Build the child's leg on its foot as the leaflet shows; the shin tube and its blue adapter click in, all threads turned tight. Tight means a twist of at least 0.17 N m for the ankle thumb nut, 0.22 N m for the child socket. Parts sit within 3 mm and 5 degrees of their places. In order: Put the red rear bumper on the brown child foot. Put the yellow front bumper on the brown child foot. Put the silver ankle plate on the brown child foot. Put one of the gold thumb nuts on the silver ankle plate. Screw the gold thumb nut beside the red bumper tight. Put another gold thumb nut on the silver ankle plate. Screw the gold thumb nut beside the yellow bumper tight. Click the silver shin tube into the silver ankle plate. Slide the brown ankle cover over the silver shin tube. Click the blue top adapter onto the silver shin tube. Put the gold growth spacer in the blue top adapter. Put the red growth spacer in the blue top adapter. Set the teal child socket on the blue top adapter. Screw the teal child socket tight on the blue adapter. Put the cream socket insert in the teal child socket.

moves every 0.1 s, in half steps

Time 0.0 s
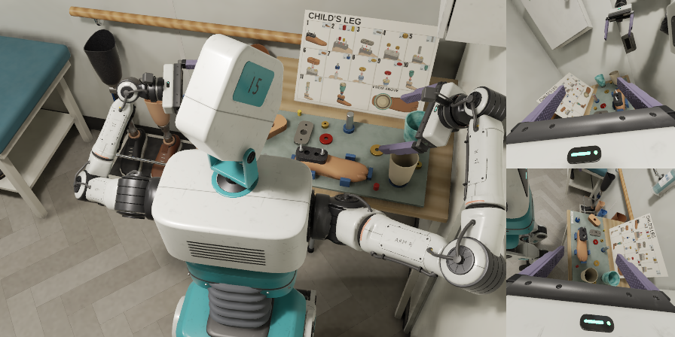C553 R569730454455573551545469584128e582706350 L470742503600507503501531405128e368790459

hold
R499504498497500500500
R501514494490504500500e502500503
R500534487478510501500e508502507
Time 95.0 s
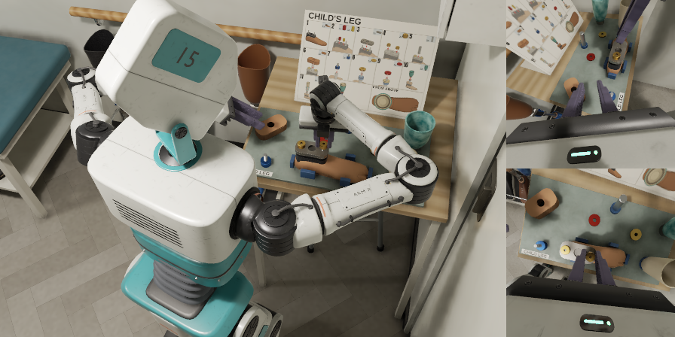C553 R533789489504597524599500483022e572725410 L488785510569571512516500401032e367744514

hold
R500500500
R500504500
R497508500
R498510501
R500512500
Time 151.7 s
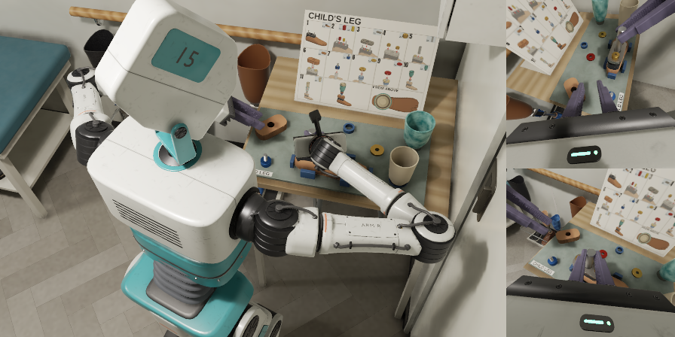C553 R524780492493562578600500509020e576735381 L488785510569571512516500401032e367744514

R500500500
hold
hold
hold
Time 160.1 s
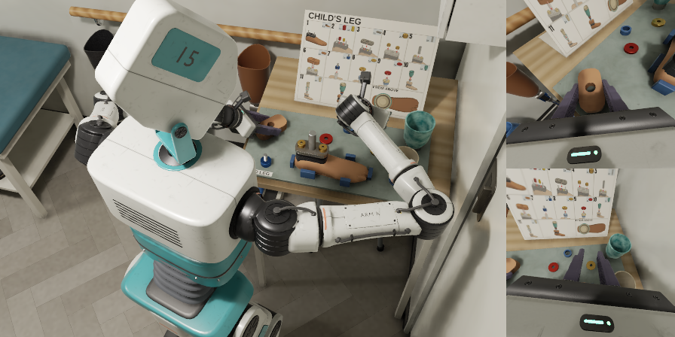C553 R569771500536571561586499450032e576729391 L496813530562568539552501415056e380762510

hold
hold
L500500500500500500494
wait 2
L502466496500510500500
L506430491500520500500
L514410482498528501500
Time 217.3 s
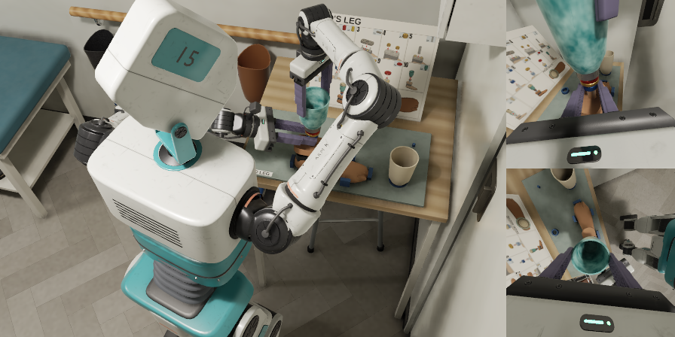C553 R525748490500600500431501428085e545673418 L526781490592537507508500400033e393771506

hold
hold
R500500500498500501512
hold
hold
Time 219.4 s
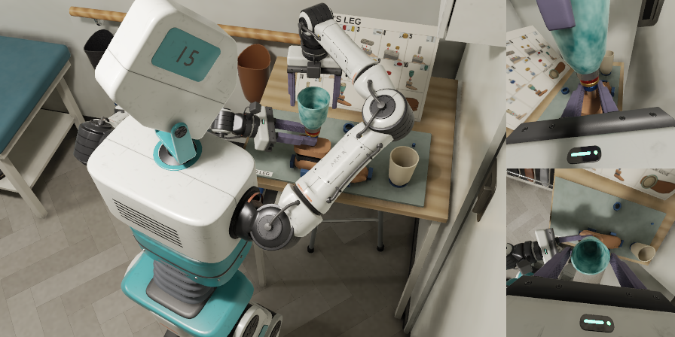C553 R525748490500600500599500485097e555688422 L526781490592537507508500400033e393771506

R500500500500392500500
R500500500500392500500
R500502500500394500500
R500500500500394500500
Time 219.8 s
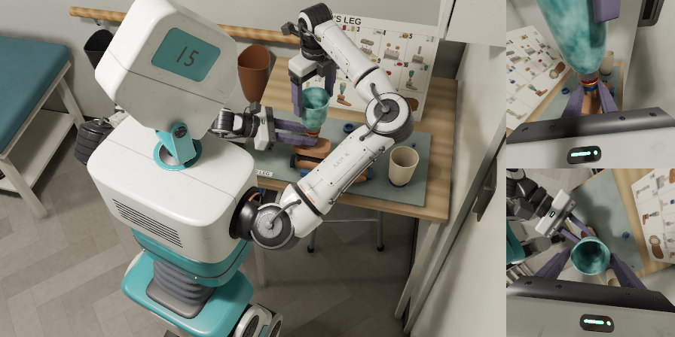C553 R525748490500600500578500562097e557692423 L526781490592537507508500400033e393771506

R499500498500392500500e504512505
R498500501498392501500
R500500500498394501500
R500500500500394500500
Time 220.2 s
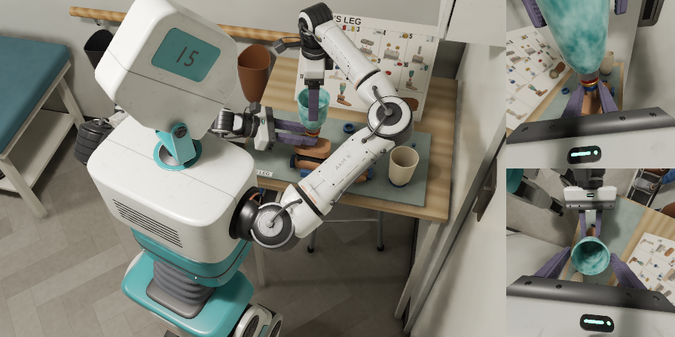C553 R525748490500600500498500600097e558696424 L526781490593537507508500400033e393771506

R500500500500392500500
R500500500500392500500e502510503
R500500500500392500500
R500500500500394500500
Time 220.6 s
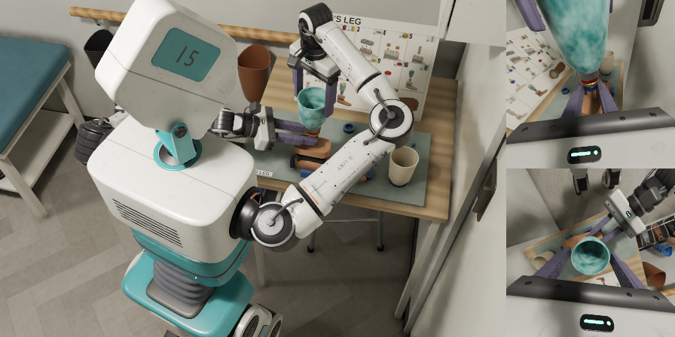C553 R525748490500600500425500566097e559699425 L526781490592537507508500400033e393771506

R500502500500394500500
R500500500500418500500
R500500500500460500500
hold
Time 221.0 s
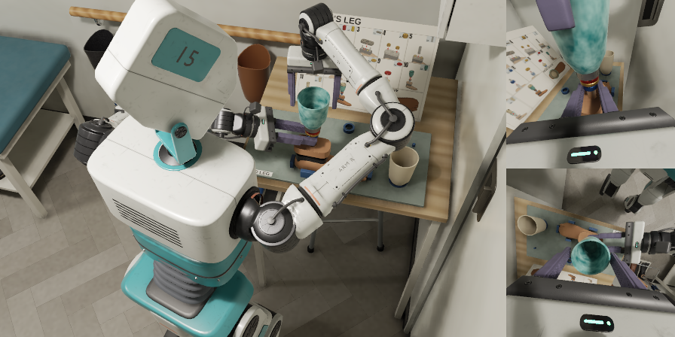C553 R525748490500600500401500516097e559701426 L526781490592537507508500400033e393771506

hold
R500500500500502500485
hold
hold
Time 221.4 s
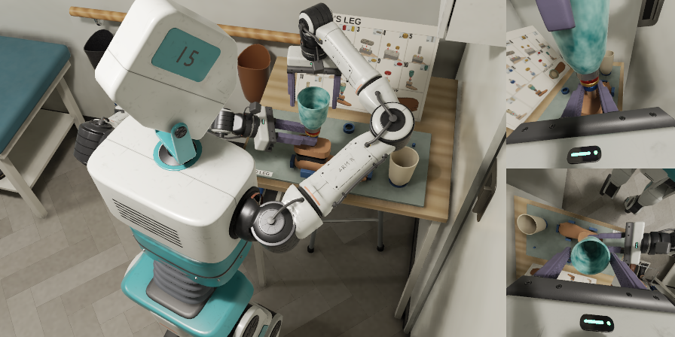C553 R525748490500600500401500514097e559701426 L526781490592537507508500400033e393771506

hold
hold
hold
R500500500499524498500e496484495
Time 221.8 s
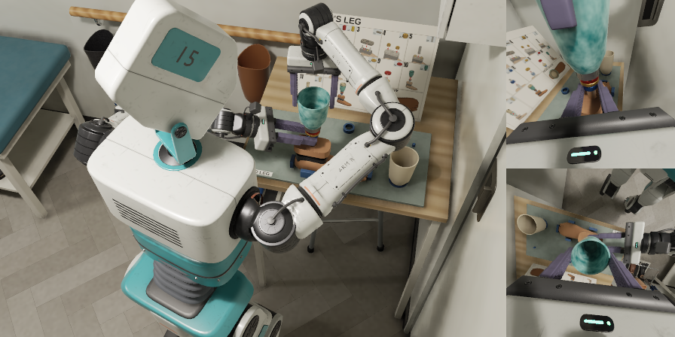C553 R525748490500600500401500515085e559701426 L526781490592537507508500400033e393771506

R500500500499568498496e493464488
R500500500500598500500
R502500499500606500500
R500500500499606498500e492480496
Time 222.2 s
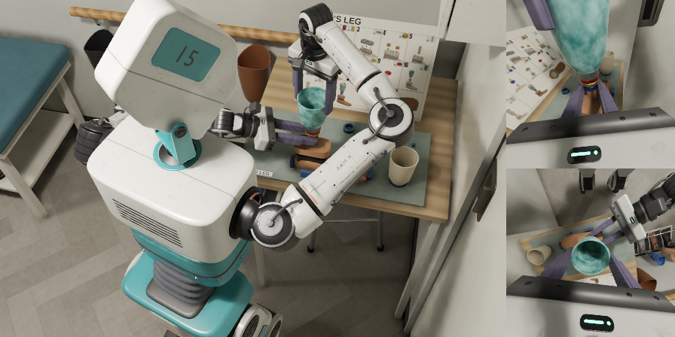C553 R525748490500600500430500571085e558696424 L526781490593537507508500400033e393771506

R500500500499606498500
R500500500499608498500
R500500500499608498500
R499500498499608498500e491478494
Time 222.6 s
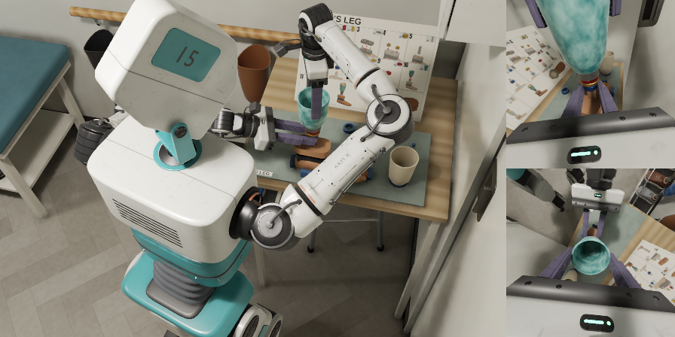C553 R525749490500600500504500600085e557692423 L526781490593537507508499400033e393771506

R499500498500606500500
R500500500500606500500
R500500500500608500500
R500500500500608500500e488476494
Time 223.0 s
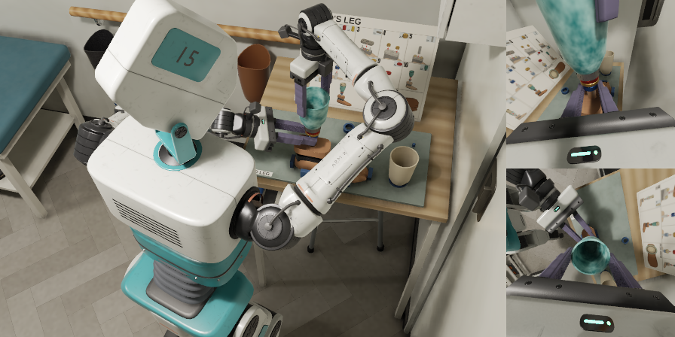C553 R525749490500600500576500565085e555688422 L526781490593537507508499400033e393771506

R500500500500608500500
R500500500500608500500
R500500500500606500500
R500500500500606500500
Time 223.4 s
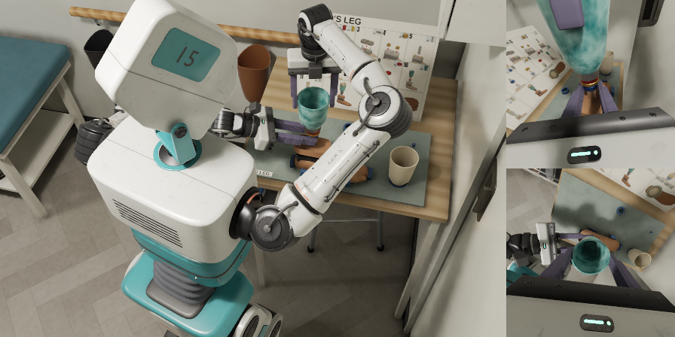C553 R525749490500600500600500499085e553683420 L526781490592537507508499400033e393771506

R500500500500608500500
R500500500500608500500
R500500500500608500500
R500500500500608500500
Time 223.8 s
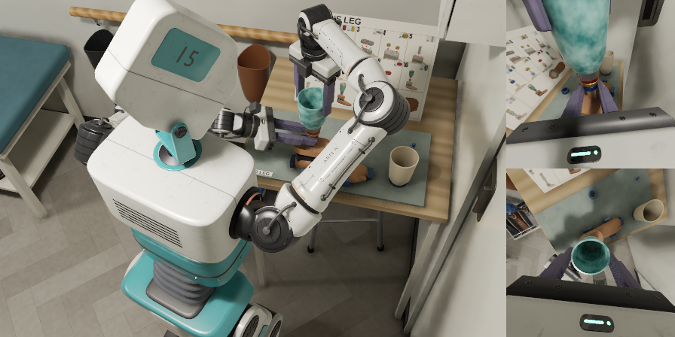C553 R525749490500600500567500426085e550679419 L526781490592537507508500400033e393771506

R500500500499606498500
R500500500499606498500e476474498
R502500499500608500500
R502500499500608500500
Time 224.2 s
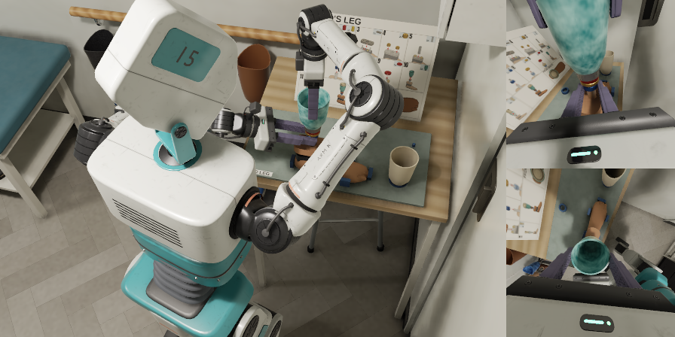C553 R525749490500600500481500402085e546674418 L526781490592537507508500400033e393771506

R502500499499608498500
R500500500499582498500
R500500500500538500500
L500500500500500500490
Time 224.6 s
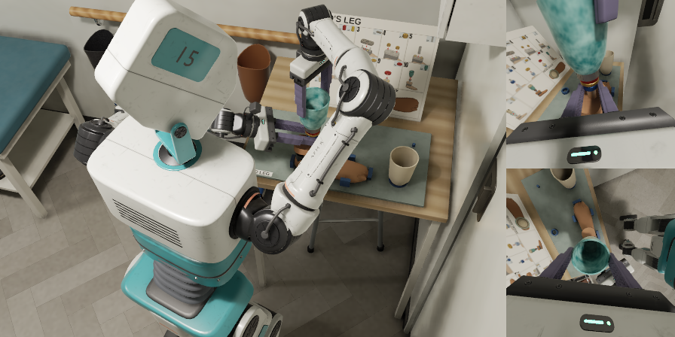C553 R525749490500600500431500428085e542670418 L526781490592537507508500400033e393771506

hold
R500500500500500500500
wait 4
R500500500500500500513
hold
hold
hold
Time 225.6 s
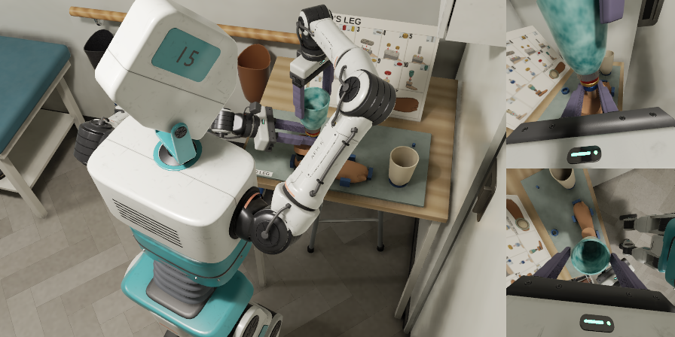C553 R525749490500600500430500428098e542671418 L526781490592537507508500400033e393771506

hold
hold
R500500500500478500500e501500502
R500500500500436500500
R500500500500408500500
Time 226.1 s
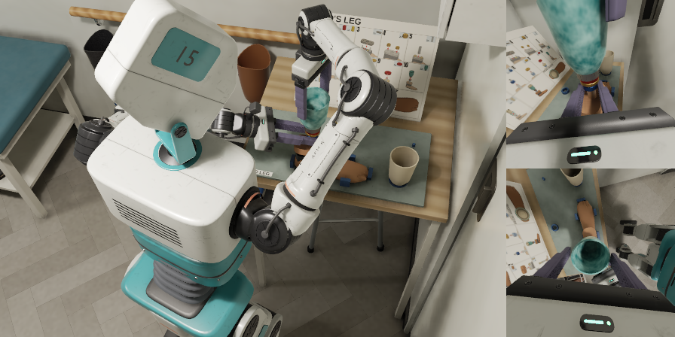C553 R525749490500600500448500415098e543671418 L526781490592537507508500400033e393771506

R500500500498400501500
R500500500498400501500
R500500500500400500500
R500500500500400500500e516518501
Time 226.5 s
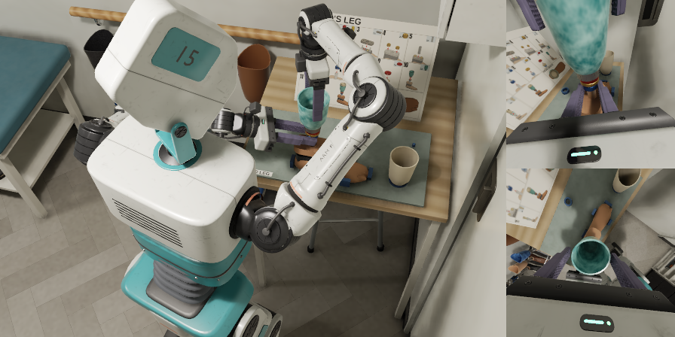C553 R525749490500600500522500402098e549677419 L526781490592537507508500400033e393771506

R500500500500400500500
R500500500501400502500
R500500500501400502500
R500500500500400500500
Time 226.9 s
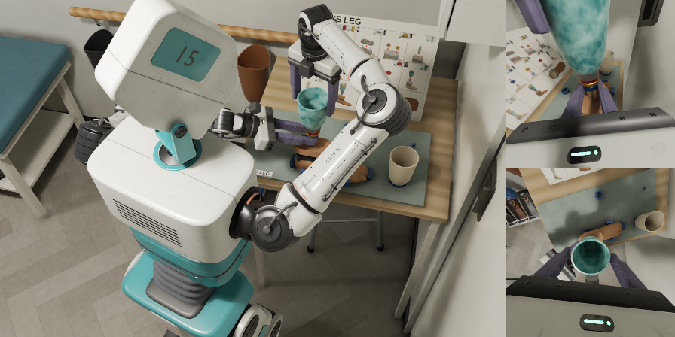C553 R525749490500600500583500445098e552682420 L526781490592537507508500400033e393771506

R500500500500400500500e509516506
R500500500500400500500
R500500500500398500500
R500500500500398500500
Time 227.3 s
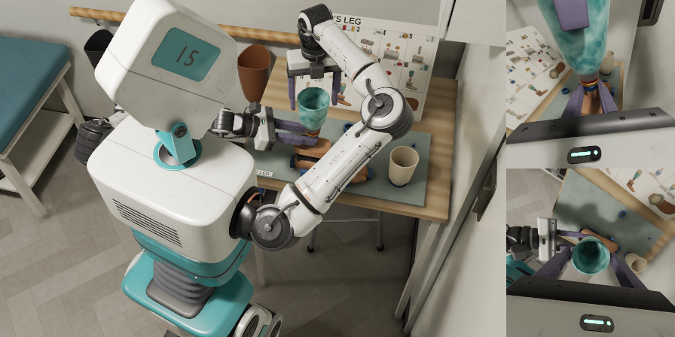C553 R525749490500600500598500519098e555686421 L526781490592537507508500400033e393771506

R500500500500400500500
R500500500498400501500e505516506
R500500500498400501500
R500500500500400500500
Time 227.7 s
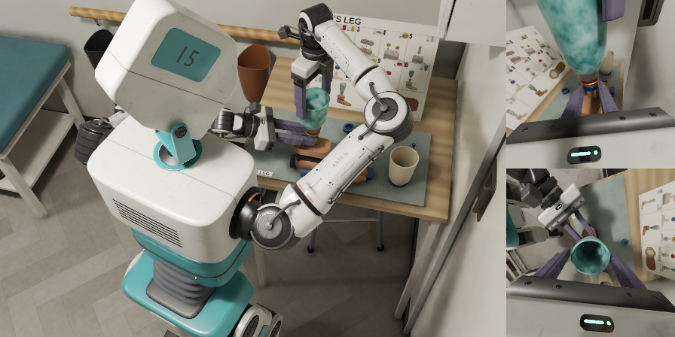C553 R525749490500600500565500576098e556691423 L526781490592537507508500400033e393771506

R500500500500400500500
R500502500500422500500
R500500500500464500500
R499500498500492500500
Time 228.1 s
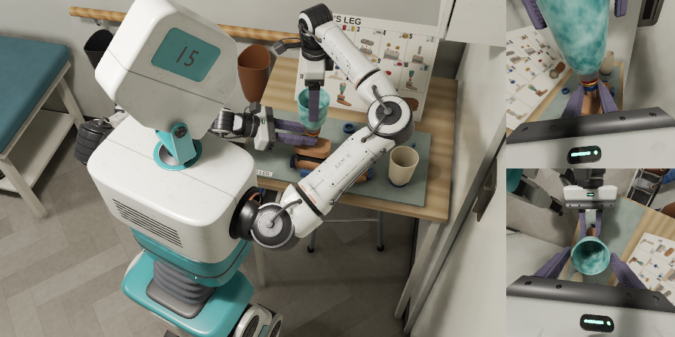C553 R525749490500600500507500600098e558694423 L526781490592537507508500400033e393771506

hold
R500500500500500500484
hold
hold
hold
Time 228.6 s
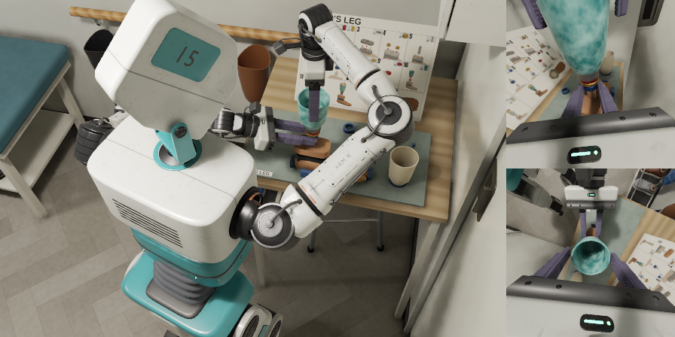C553 R525749490500600500506500600090e558694423 L526781490592537507508500400033e393771506

hold
hold
R500500500500524500500e496488498
R500500500500564500500
